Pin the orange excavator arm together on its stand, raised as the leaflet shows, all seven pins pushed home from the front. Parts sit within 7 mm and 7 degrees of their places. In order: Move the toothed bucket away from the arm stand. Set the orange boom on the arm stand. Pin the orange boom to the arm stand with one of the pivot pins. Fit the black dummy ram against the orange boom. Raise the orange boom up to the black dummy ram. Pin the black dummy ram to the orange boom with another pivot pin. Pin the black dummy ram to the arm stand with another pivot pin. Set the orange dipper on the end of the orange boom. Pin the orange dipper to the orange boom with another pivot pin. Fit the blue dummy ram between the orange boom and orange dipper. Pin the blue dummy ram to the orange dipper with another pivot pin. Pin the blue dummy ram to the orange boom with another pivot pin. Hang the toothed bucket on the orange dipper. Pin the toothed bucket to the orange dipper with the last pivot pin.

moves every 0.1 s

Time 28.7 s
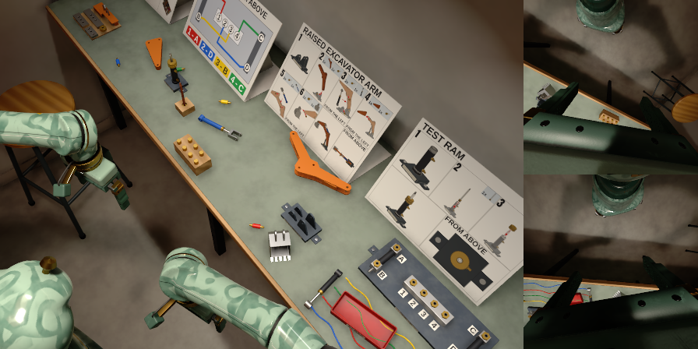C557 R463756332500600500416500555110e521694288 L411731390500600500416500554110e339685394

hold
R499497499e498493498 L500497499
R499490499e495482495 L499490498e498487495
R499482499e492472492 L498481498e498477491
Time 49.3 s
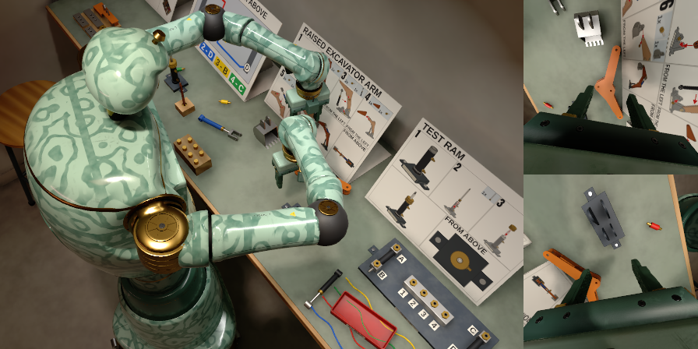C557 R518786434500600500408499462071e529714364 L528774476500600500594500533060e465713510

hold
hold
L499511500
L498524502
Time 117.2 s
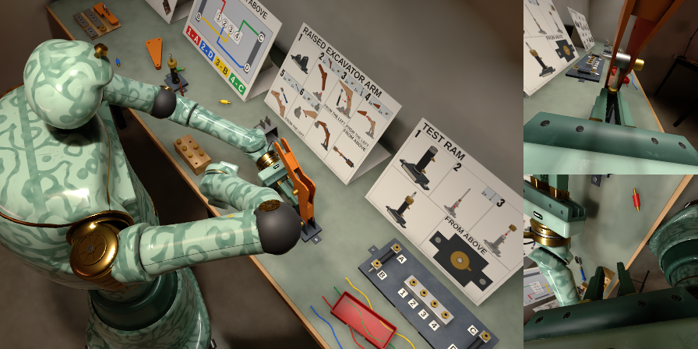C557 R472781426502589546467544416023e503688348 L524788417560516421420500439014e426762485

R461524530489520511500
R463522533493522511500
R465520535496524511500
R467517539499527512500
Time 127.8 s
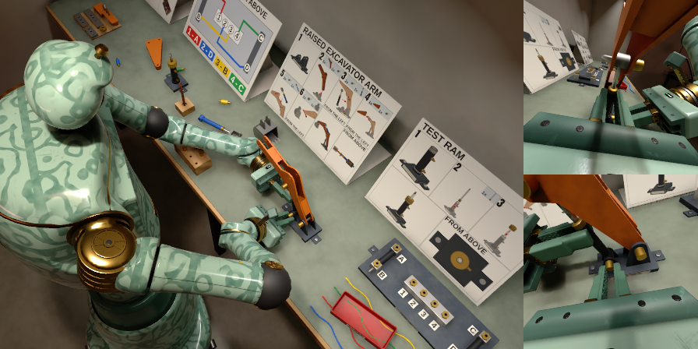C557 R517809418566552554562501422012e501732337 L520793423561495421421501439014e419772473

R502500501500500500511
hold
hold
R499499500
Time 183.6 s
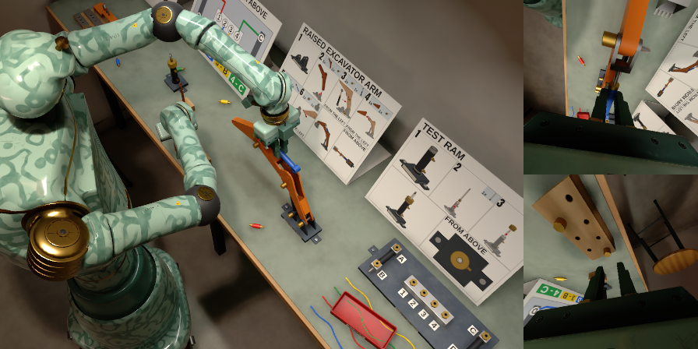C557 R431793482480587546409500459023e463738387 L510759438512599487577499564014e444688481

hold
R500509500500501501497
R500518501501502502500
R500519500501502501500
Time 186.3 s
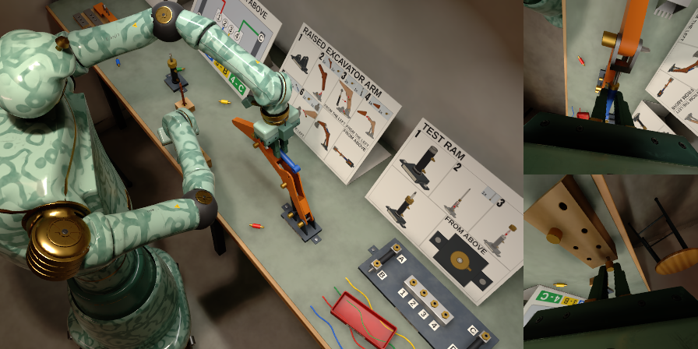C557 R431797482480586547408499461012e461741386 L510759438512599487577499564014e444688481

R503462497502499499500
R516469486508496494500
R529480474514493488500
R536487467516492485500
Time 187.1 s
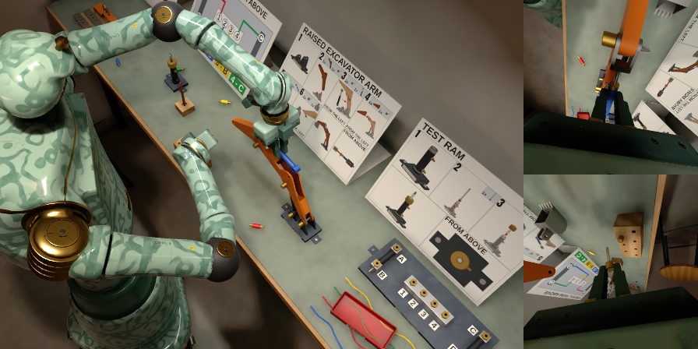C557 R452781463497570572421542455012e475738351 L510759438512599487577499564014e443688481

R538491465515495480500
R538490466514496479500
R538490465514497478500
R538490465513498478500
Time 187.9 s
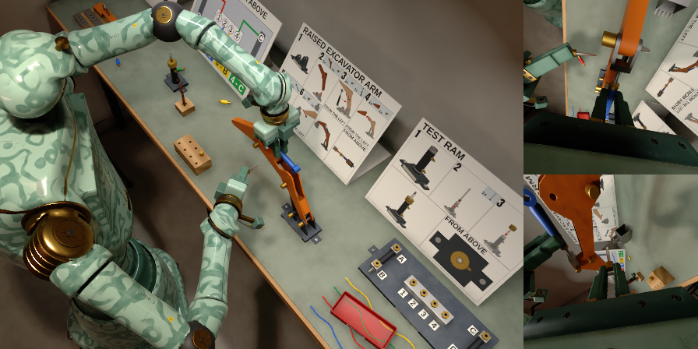C557 R488771431524526593475595480012e462742309 L510759438512599487577499564014e443688481

R536490465510503476500
R531492469508504480500
R523495477506504486500
R513498488504502492500
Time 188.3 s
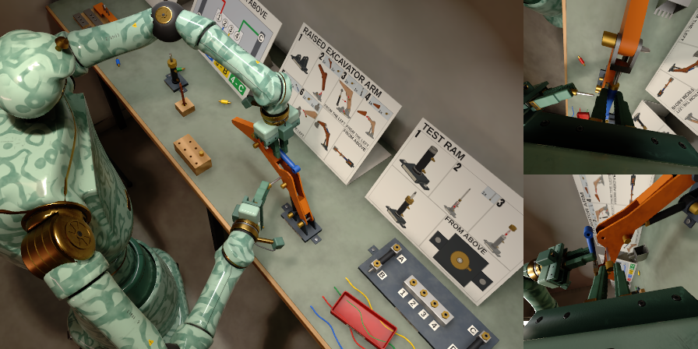C557 R501767418534506594503600492012e450751302 L510759438512599487577499564014e443688481

hold
R501500499
R500500499
hold
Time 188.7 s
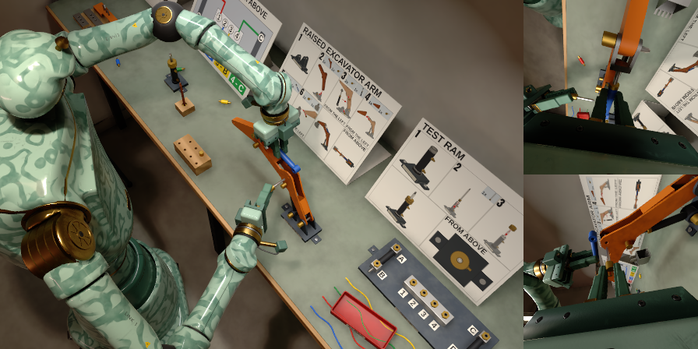C557 R502767417534504594505600494012e448753303 L510759438512599487577499564014e443688481

hold
hold
hold
hold
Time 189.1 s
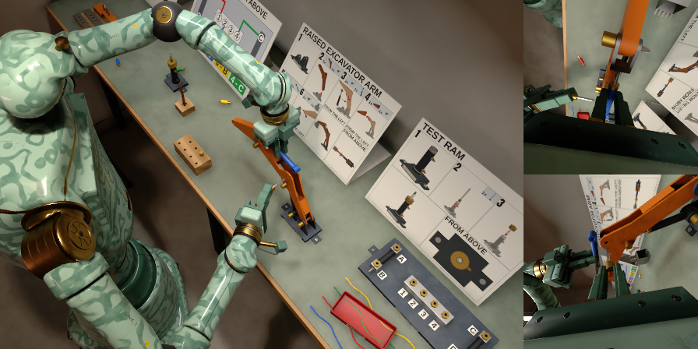C557 R502767417534504594505600494012e448753303 L510759438512599487577499564014e444688481

hold
hold
hold
hold
hold
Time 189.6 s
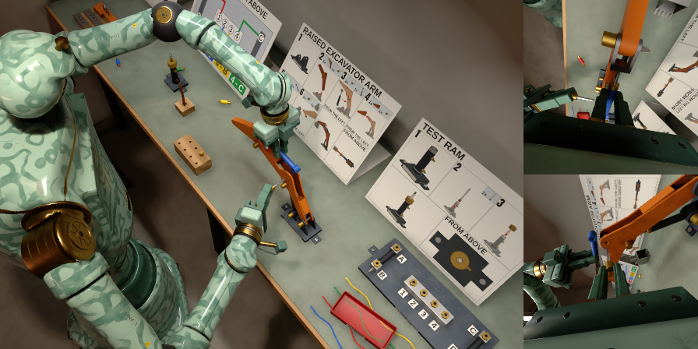C557 R502767417534504594505600494012e448753303 L510759438512599487577499564014e443688481

hold
hold
hold
hold
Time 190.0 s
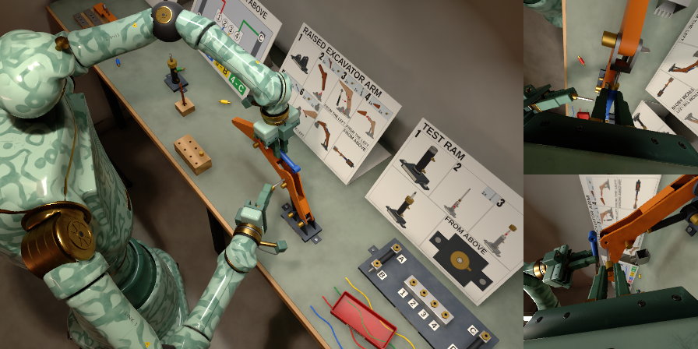C557 R502767417534504594505600494012e448753303 L510759438512599487577499564014e443688481

hold
hold
hold
hold
hold
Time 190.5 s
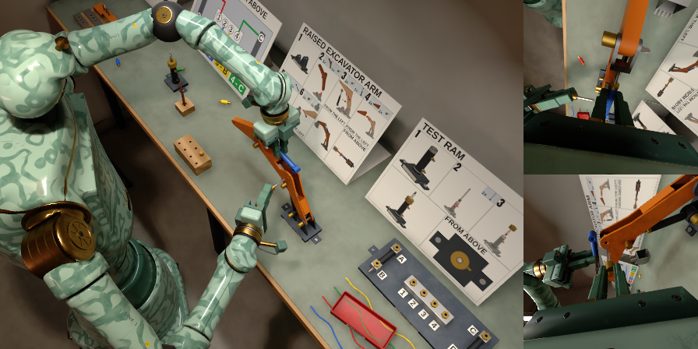C557 R502767417534504594505600494012e448753303 L510759438512599487577499564014e444688481

hold
hold
hold
hold
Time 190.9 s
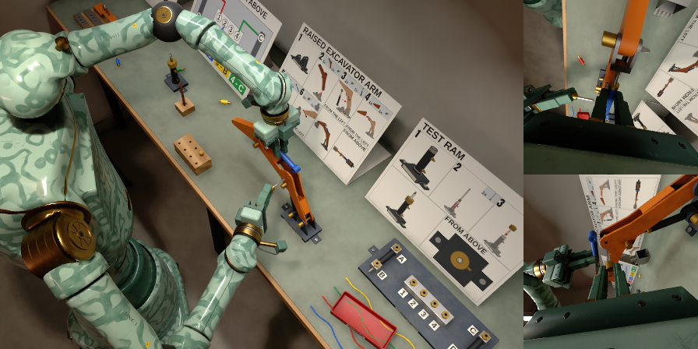C557 R502767417534504594505600494012e448753303 L510759438512599487577499564014e444688481

hold
L499501498501502500500
L498501497502504500500
hold
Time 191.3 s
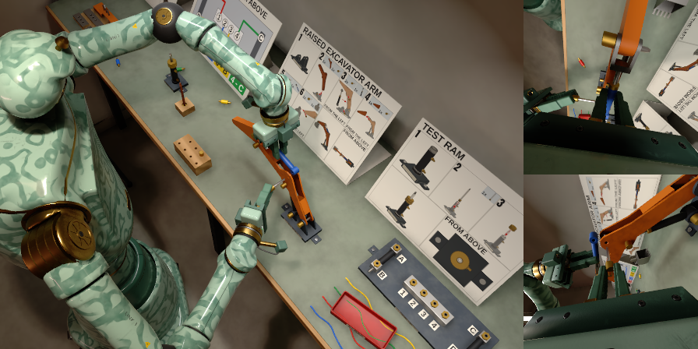C557 R502767417534504594505600494012e448753303 L510760437511599489579498562014e444688480

L499500499
hold
hold
hold
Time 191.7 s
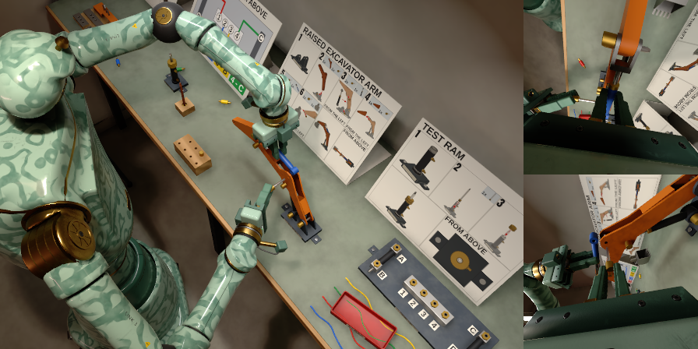C557 R502767417534504594505600494012e448753303 L509760437511599489579498562014e444688480

hold
hold
hold
hold
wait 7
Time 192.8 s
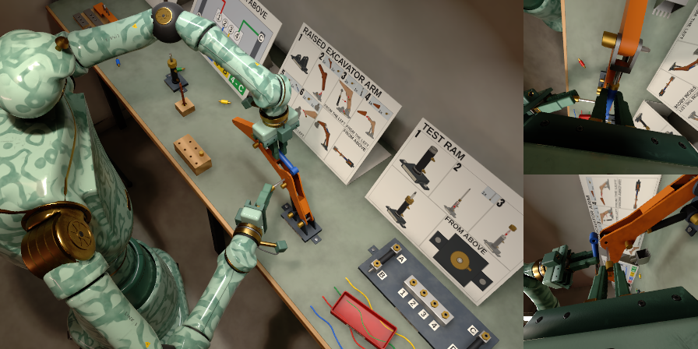C557 R502767417534504594505600494012e448753303 L509760437511599489579498562014e444688480

hold
hold
hold
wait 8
L500500499500500501500
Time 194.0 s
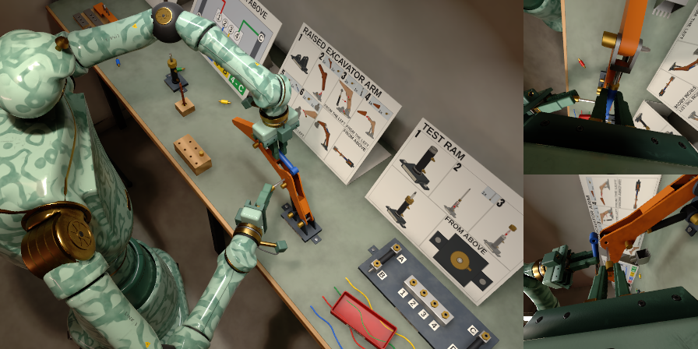C557 R502767417534504594505600494012e448753303 L509760437511599489579498562014e444688480

hold
L500501499501500501500
L500501499502500501500e502505496
L500501499501500501500e503508498
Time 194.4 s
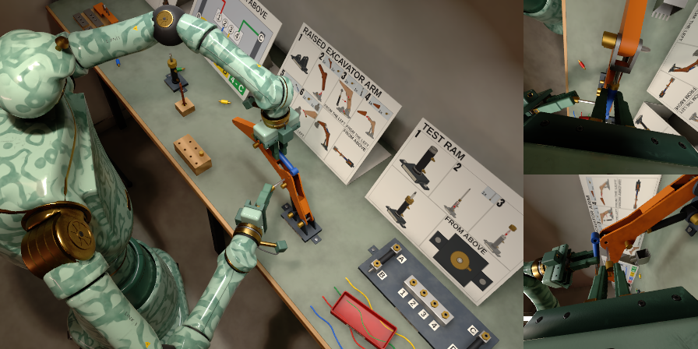C557 R502767417534504594505600494012e448753303 L509760437509599491579499561014e444689478

L501501500e501506501
L500500500500500500500e501504501
L499500499e500500500
L499501499501500501500e502501495
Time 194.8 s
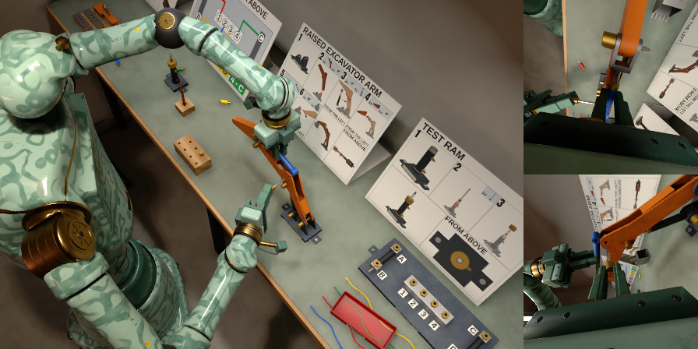C557 R502767417534504594505600494012e448753302 L509761437508599492579499562014e445690478

L499501500502500502500
L500501500
hold
hold
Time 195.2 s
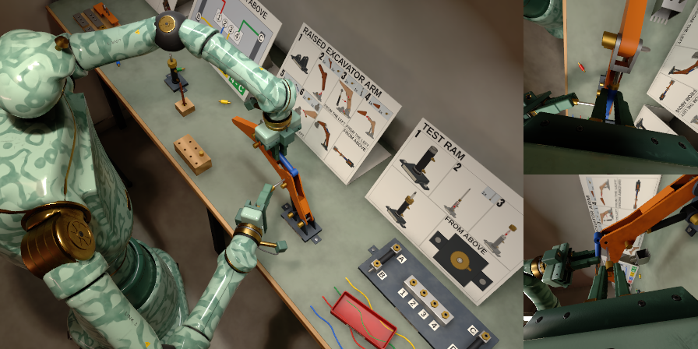C557 R502767417534504594505600494012e448753303 L509761437506600494579499561014e445691477

hold
hold
hold
hold
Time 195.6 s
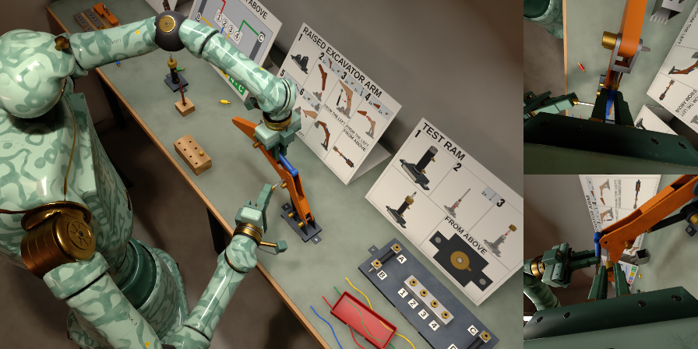C557 R502767417534504594505600494012e448753303 L509761437506600494579499561014e445691477

R500498500499502500500 L499504501505500503500
R501498501499504500500 L498507501509500506500
L499505499507500505500
hold
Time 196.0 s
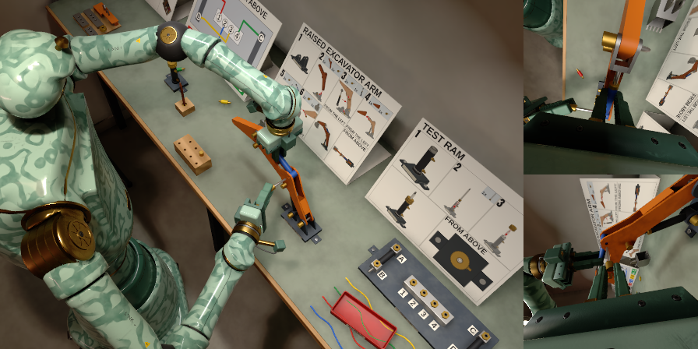C557 R502767417538505593505600492012e448753303 L509763438500600502579499561014e447694470

R499499500
L499500501
hold
hold
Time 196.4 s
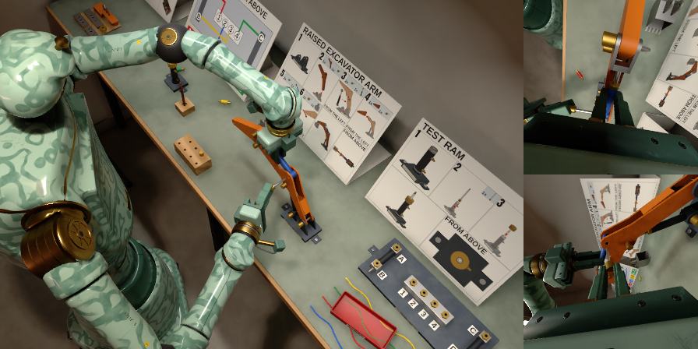C557 R502767417538505592505600492012e447753303 L509763438500600503579499561014e447694470

hold
hold
hold
hold
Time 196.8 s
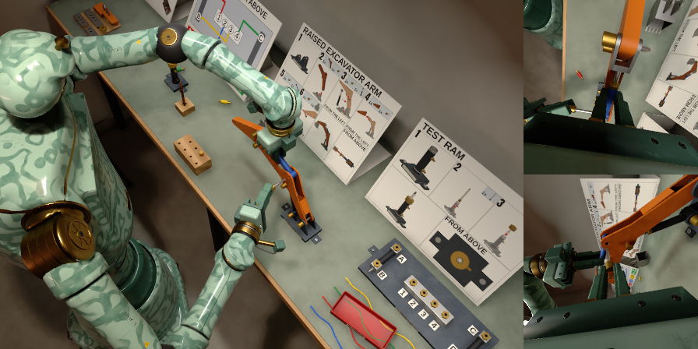C557 R502767417538505592505600492012e447753303 L509763438499600503579499561014e447694469

hold
hold
hold
hold
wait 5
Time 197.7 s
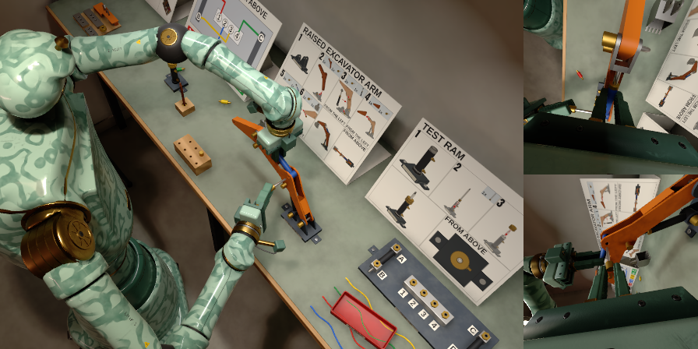C557 R502767417538505592505600492012e447753303 L509763438499600503579499561014e447694469

hold
hold
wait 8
R501500501500499501500 L500499499e501505502
R504500502 L500499499499501500500
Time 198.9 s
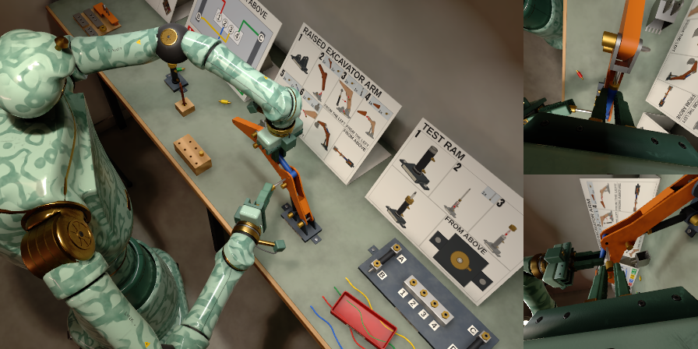C557 R503767417537505593505600492012e448753303 L509763438500600503579498561014e447695470

R506499503
R507499505 L500499499
R507500506
R507499506
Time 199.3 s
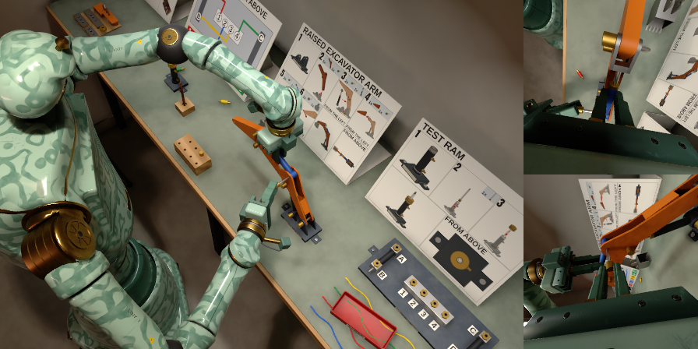C557 R506767419537505593504600493012e451753305 L509763438500600502579499561014e447695470

hold
hold
R499499500
hold
hold
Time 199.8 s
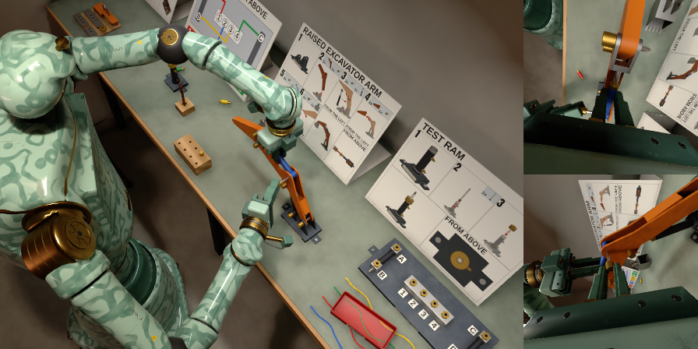C557 R507767420537506593504600492012e452752306 L509763438499600503579499561014e447695470

R500499500500499500500
R502500502
R507500506
R510500508
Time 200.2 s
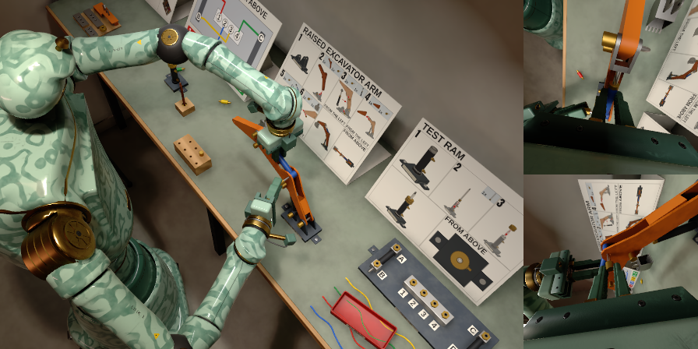C557 R508767422536505593504600493012e453752307 L509763438499600503579499561014e447695470

R510499508
R508499507
R506500505
R503500503
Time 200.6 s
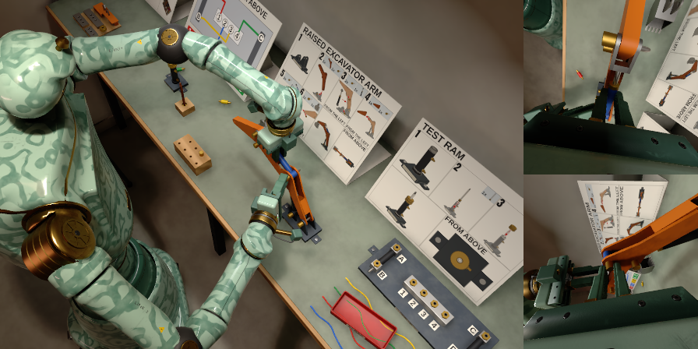C557 R512767425536506593504600492012e456752311 L509763438499600503579499561014e447695470

hold
R501500501500501500511
hold
hold
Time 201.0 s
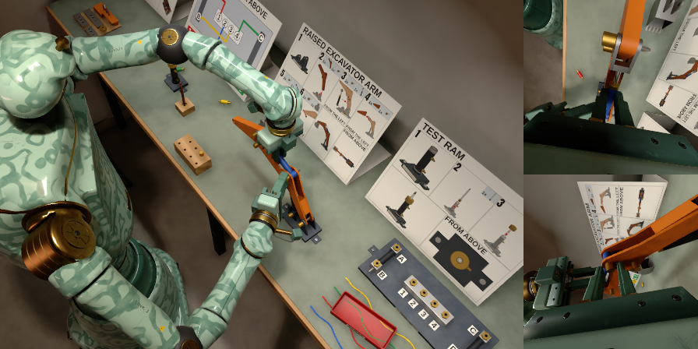C557 R513767425537506593504600492023e456752311 L509763438499600503579499561014e447695470

hold
hold
hold
R494499495
R484499488
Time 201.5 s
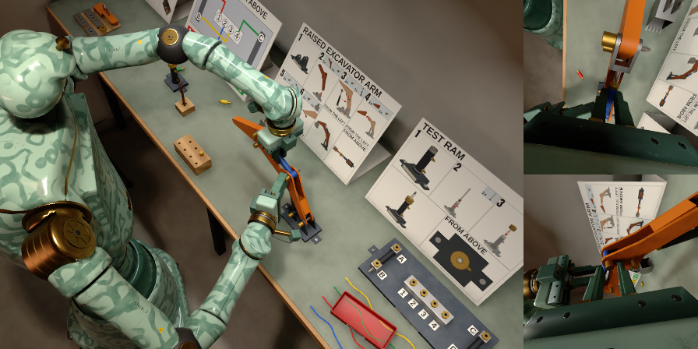C557 R512767424537506593504600492023e456752311 L509763438499600503579499561014e447695470

R482499486
hold
hold
R500500501
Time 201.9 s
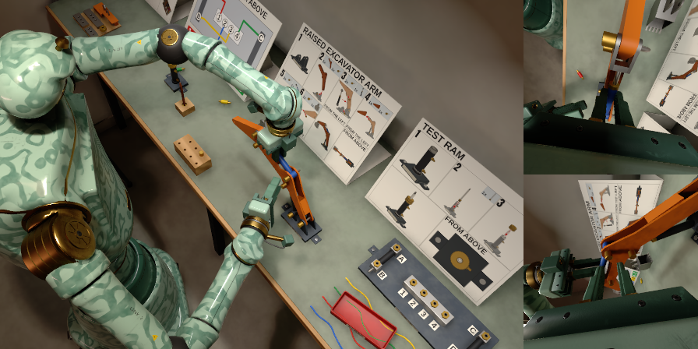C557 R507767421537506593504600492023e452752306 L509763438499600503579499561014e447695470

hold
hold
hold
R499499500
hold
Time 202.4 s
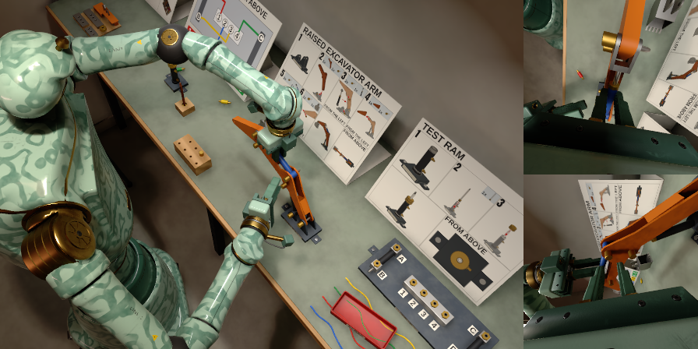C557 R507767421537506593504600492023e452752306 L509763438499600503579499561014e447695470

R499500499
hold
hold
L500499499500500500522
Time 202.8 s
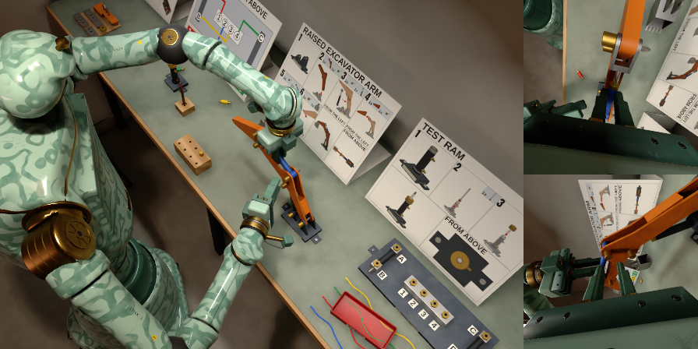C557 R507767421537506593504600492023e452752306 L509763438499600503579499561016e447695470

hold
L499500500
L499500501
L500497501
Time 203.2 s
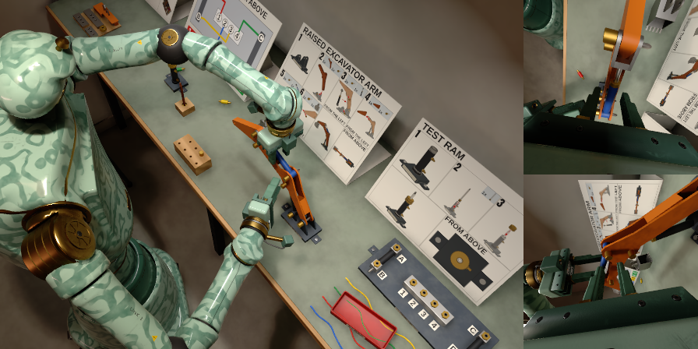C557 R507767421537506593504600492023e452752306 L509763437499600503579499561036e447695470

L500487500
L499476500499499500500
L494469508496494500500
L490470518492488499540
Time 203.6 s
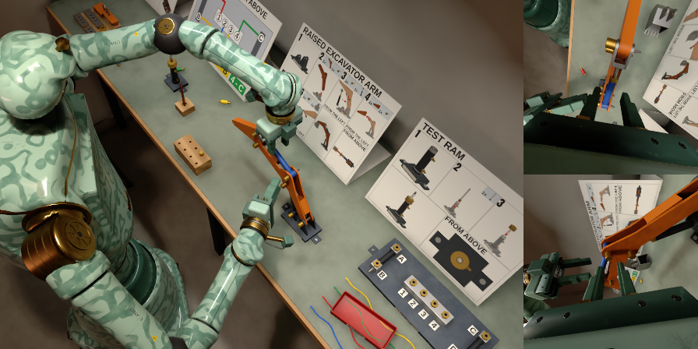C557 R507767420537505593504600493023e452752306 L508753440500600498575501566036e446690473

R499499501 L484480531486479500540
L479492541483472503537
L477497544482468506500
L477497544483466509500
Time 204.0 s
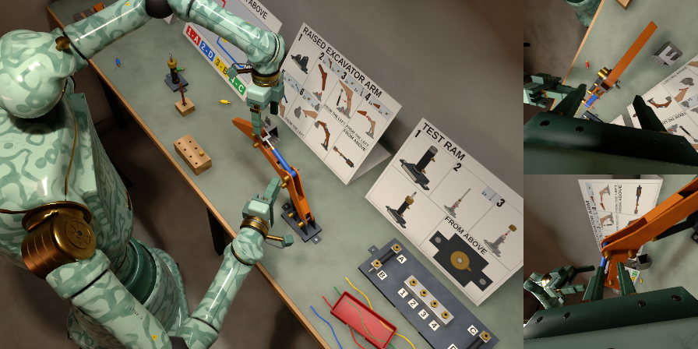C557 R507767421537506593504600492023e452752306 L499749457501597475541523588084e436686499

L478498541485466511500e470510549
L480500539486465512500e471515542
L483503537488465514500e472515534
L485505535490466515500e476516527
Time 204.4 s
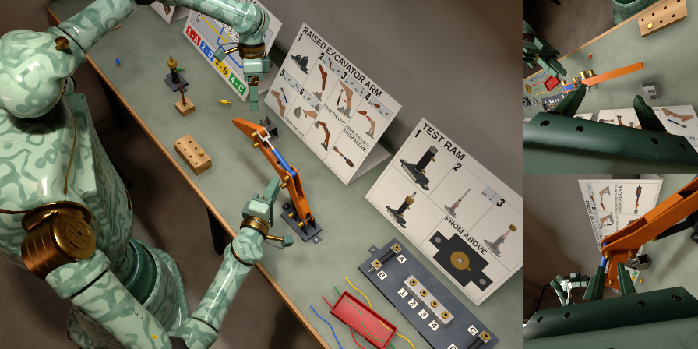C557 R507767421537506593504600492023e452752306 L491749474502590457485543589084e423691518

L488509531491466516500e478517522
L491512527492466516500e481514517
L494515524493465516500e484516514
L497518522493465515500e486515512
